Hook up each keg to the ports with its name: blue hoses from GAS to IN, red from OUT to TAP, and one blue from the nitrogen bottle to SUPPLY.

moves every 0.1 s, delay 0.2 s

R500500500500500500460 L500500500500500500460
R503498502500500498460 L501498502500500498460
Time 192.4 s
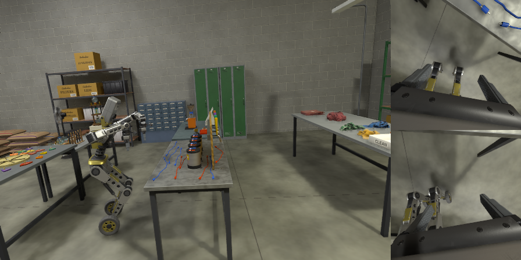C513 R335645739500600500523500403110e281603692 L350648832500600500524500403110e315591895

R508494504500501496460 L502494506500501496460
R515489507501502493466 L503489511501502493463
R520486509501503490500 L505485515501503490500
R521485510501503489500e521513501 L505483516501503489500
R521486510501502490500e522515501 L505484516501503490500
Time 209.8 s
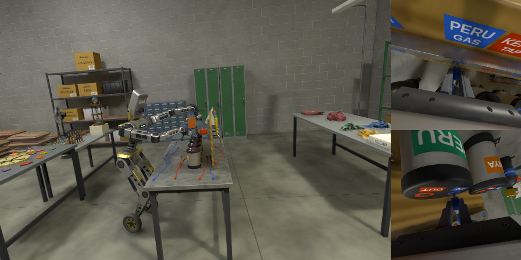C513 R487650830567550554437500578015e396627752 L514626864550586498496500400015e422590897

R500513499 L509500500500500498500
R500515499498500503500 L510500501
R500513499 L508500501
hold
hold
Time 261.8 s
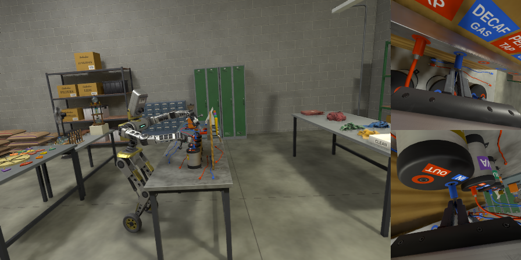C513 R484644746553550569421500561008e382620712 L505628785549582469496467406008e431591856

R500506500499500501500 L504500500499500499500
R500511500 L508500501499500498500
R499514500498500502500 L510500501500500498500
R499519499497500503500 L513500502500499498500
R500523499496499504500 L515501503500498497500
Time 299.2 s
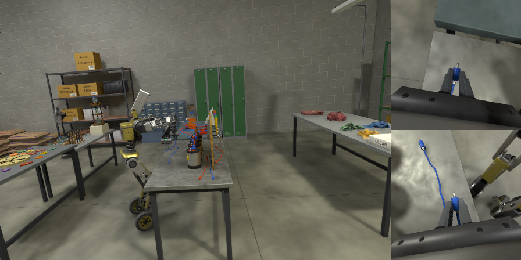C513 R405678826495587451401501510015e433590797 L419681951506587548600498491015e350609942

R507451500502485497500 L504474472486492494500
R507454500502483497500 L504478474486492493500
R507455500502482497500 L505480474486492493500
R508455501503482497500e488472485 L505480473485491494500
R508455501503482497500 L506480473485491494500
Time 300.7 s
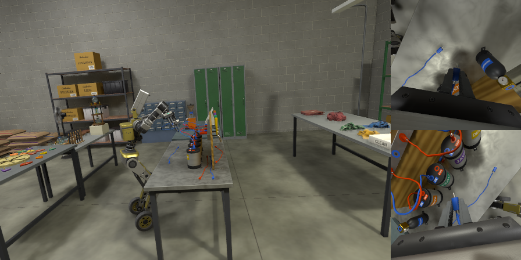C513 R430610828544588484433520429015e418559765 L435648906533593484586477546015e350605942

R546500500503481496500 L524495476486492493500
R546502499503481496500 L525496477486492493500e510506493
R546503499503482496500 L526497477486491493500e510509492
R546502500503482496500 L527497478486491493500e510513491
R546502500502482496500 L528497479486492493500e511511490
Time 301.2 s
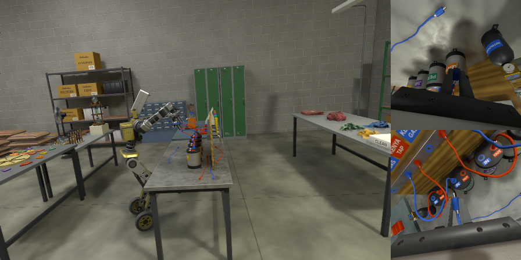C513 R459609828552585508466529410015e423572751 L450645891551579465573482566015e356611938

R549502499502484497500 L528497481486492493500e511513489
R551502498502488498500 L529498482486492493500e512514487
R552505497501493498500 L533498482486492493500
R551509498501497499500 L537499481487492494500
R543518498 L539501481491494496500
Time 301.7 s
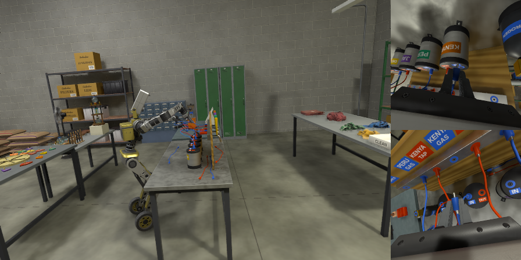C513 R483610827551582525492533406015e425579749 L464643881565562456561492579015e362617933

R533527498 L539501483495497497500
R521530499500500499500 L533502487
R512528500 L527503490
R505522501 L520502493
R502516501 L514501495
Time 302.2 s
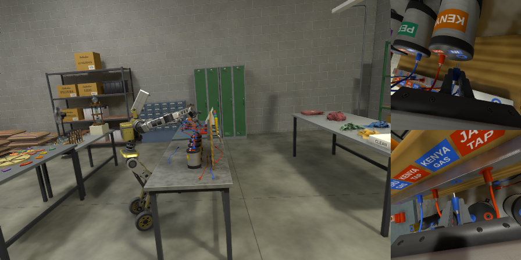C513 R505623826552581527496534406015e431586756 L486644872573550453554500584015e377621912

R501508501 L507500498
hold
hold
hold
hold
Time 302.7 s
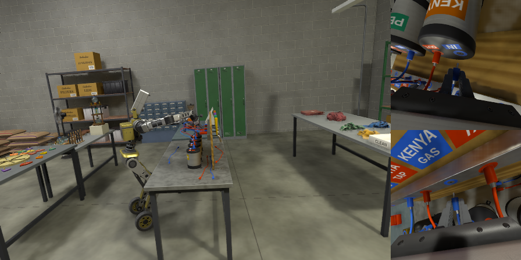C513 R506629826552581527496534406015e432588756 L491644870573550454554500584015e380620907

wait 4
R503496498500499500500 L496503503499500500500
R507492496 L492506505
R508493497 L493508504
R508496498 L496508502
R508499498 L499508501
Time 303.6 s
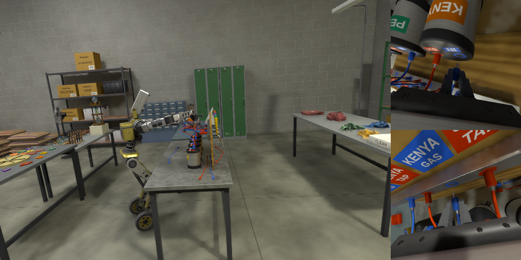C513 R508627825551581528496534406015e432588757 L489646872573550453554500584015e378622910

R507500499 L500507500
R506500500 L500506499
R505500500 L500506500
R506500500 L500507500
R507500499 L499510501501500501500
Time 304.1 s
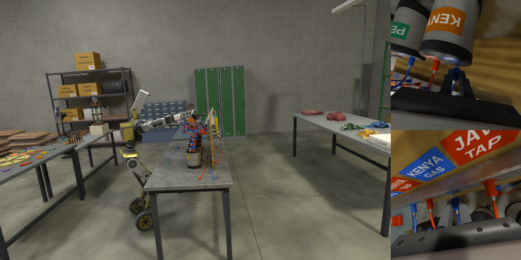C513 R512626825551581528496534406015e432588759 L488650872573550453554500584015e377623910

R509500498500501498500 L499513501501500503500
R511500498 L499516501502500504500
R509500498 L499514501
hold
hold
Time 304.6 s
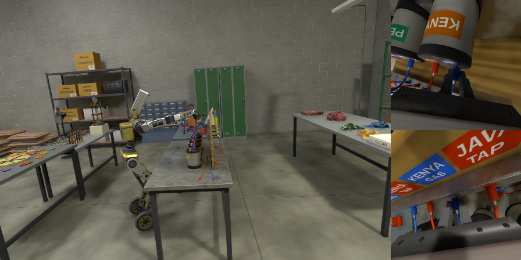C513 R514626825551581528496534406015e433589761 L488651872574550454553499584015e377624910

R502502500500500500500 L502502500500500500500
hold
hold
hold
R501501500 L501501500500500500500
hold
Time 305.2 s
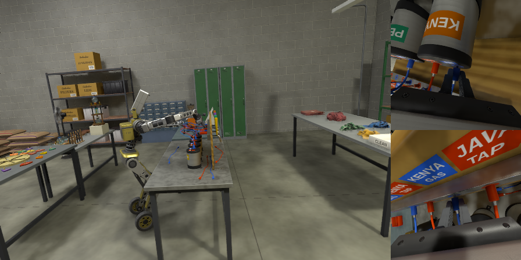C513 R514626825551582528496534406015e433589761 L488651872574549454554499584015e377625910

hold
hold
R500500500 L500500500
hold
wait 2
R500500500500500500510 L500500500500500500510
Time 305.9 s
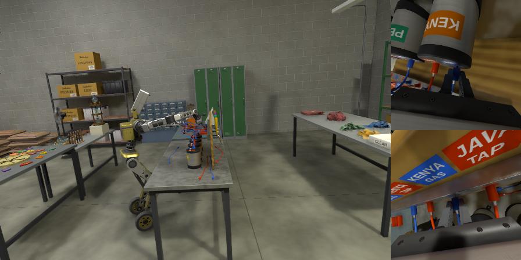C513 R514626825551582528496534406015e433588761 L488651872574549454554499584015e377625910

R500500500500500500508 L500500500500500500508
hold
hold
hold
R499501500500500499500 L501501500500500501500
R497501500 L501500500501500502500
